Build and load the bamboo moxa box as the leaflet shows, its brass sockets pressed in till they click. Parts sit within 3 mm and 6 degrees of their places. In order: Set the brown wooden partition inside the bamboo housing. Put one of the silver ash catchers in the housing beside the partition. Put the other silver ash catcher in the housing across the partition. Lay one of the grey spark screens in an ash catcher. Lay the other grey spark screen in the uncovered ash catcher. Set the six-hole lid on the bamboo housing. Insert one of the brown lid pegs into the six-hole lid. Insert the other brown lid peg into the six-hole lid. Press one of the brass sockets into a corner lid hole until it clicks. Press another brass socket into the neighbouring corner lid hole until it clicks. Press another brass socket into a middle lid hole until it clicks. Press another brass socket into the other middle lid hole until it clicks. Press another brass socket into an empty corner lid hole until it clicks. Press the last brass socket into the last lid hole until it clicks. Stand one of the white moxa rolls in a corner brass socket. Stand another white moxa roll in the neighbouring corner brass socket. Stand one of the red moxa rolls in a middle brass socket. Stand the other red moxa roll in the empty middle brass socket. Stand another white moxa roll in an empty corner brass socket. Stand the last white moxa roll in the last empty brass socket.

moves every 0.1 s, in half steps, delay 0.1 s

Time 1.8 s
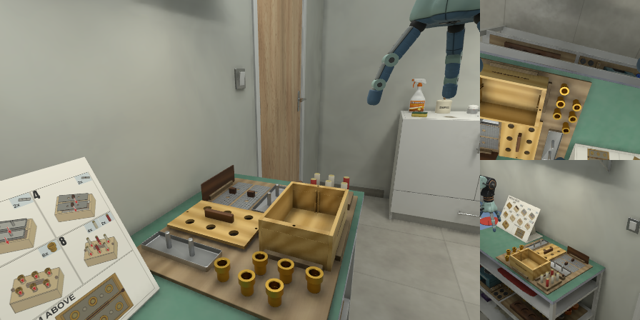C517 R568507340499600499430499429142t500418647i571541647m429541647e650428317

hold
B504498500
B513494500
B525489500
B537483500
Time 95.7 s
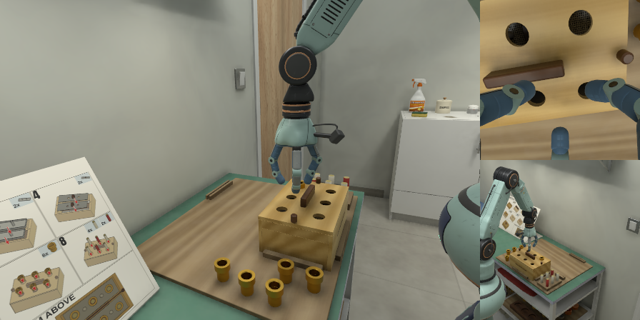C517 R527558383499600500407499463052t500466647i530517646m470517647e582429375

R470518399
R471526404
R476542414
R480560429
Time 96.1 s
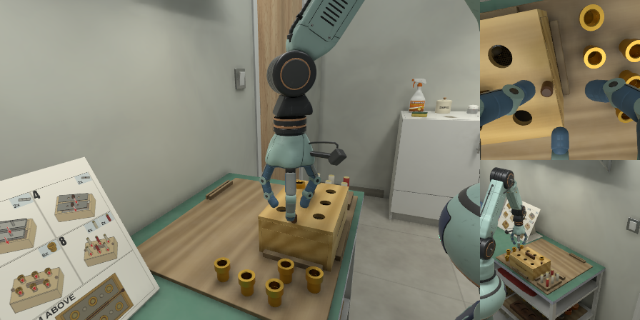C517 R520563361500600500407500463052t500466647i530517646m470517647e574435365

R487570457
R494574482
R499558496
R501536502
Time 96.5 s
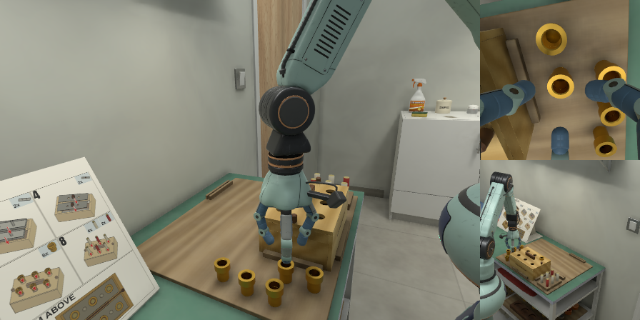C517 R517578353500600500407500463052t500466647i530517646m470517647e564444362

R501514502
hold
R500500500
hold
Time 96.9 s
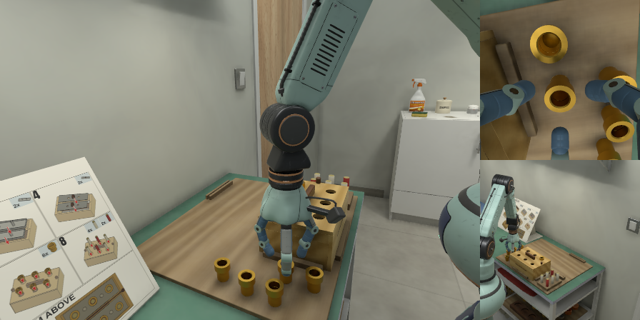C517 R517581353500600499407499463052t500466647i530517646m470517647e563445362

R500502500t500507500i495498500m505497500
R500514500t500513500i490494500m511494500
R500524500t500513500m511494500
R500518500i490494500m511494500
Rt500506500i496498500m505497500
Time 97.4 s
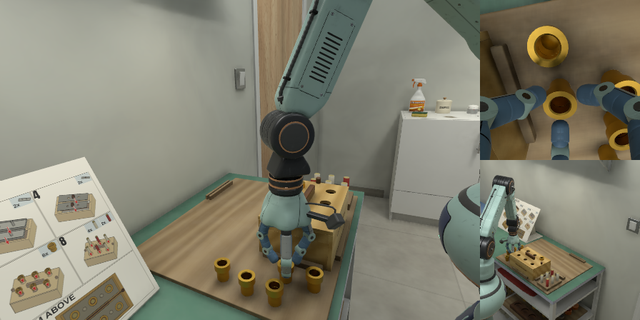C517 R517585353500600499407500463029t500479647i521512647m481511647e561447362

Rt500502499i499500500m501499499
Rt500513493i486492492m515491491
Rt500524487i472484482m529483480
Rt500530481i464479471m537478470
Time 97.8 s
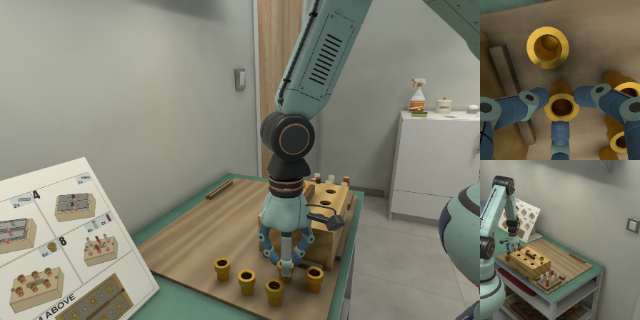C517 R517585353500600499407499463025t500481646i519511646m482511646e561447362

Ri465479472m536479471
R500498500i465480473
R500488500m535479472
R500474500
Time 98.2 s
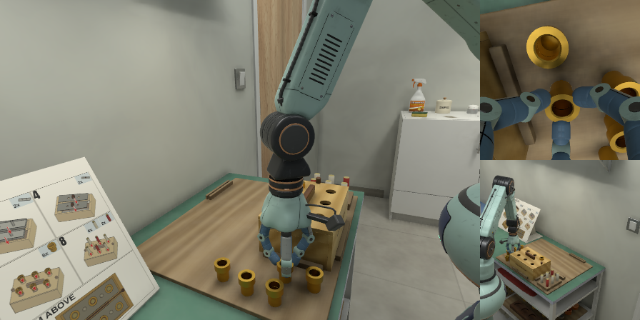C517 R517584353500600499407499463024t500482645i519511645m483511646e561447362

R502450503
R505428506
R511414514
R517408525
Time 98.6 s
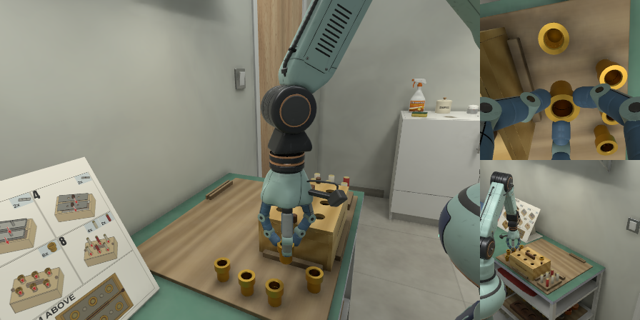C517 R519569355499600499407499463024t500482645i519511645m483511646e571437363

R525410539
R535422551
R545440564
R553456575
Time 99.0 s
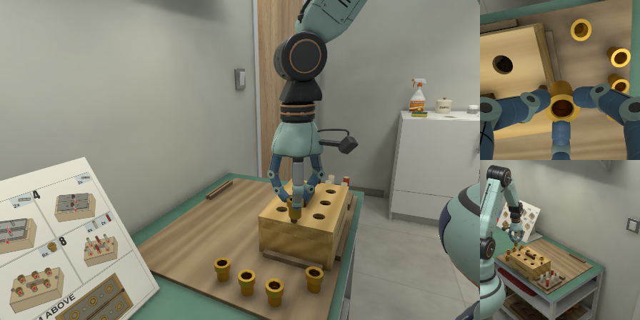C517 R526552365499600499407499463024t500482645i519511645m483511646e586426369

R558472581
R559488583
R559496586
R559502586
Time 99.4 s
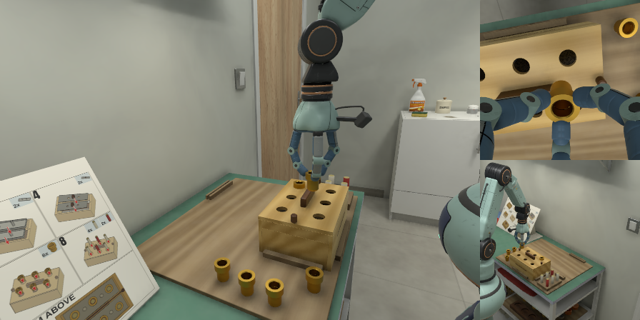C517 R540548383499600499407498463024t500482645i519511645m483511646e598421374

R559512586
R555520581
R547536567t500528483m534478472
R535548551
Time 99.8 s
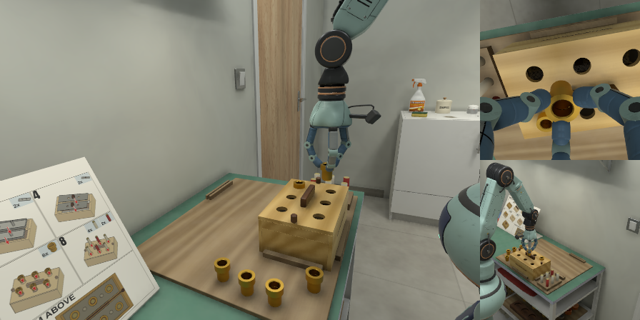C517 R552552400499600499407498463024t500482645i519511645m483511646e601421380

R518542529
R507530512
R502516503
hold
